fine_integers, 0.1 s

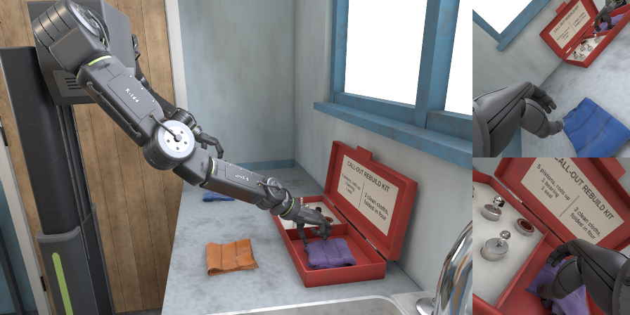R 620 -165 34, 21 0 -98, 98 0 21, 39, tips 13 12 104, 20 63 105, 5 64 105, -8 34 55, -18 33 50. L 354 288 151, 14 -3 -99, -98 17 -14, 23, tips 13 -22 104, 17 -57 105, 3 -57 105, -11 -57 102, -23 -58 92. Base. Camera 348 -926 514, 8 96 -28, 99 -9 -5
62040,-16494,3371,21052,21133,2227,3884,1271,1241,10438,1994,6327,10548,533,6442,10539,-832,3385,5539,-1834,3292,4963,35388,28831,15125,-19644,23337,-1673,2259,1284,-2173,10423,1725,-5662,10506,304,-5720,10515,-1076,-5678,10230,-2302,-5819,9214,0,0,0

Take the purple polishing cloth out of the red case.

61888,-16487,3981,21270,21343,1913,3309,1271,1641,10438,1996,6138,10549,535,6236,10540,-834,3391,5535,-1810,3298,4911,35392,28835,15120,-19643,23335,-1672,2258,1274,-2116,10436,1754,-5745,10489,311,-5643,10518,-1072,-5659,10226,-2297,-5836,9216,6,-6,0
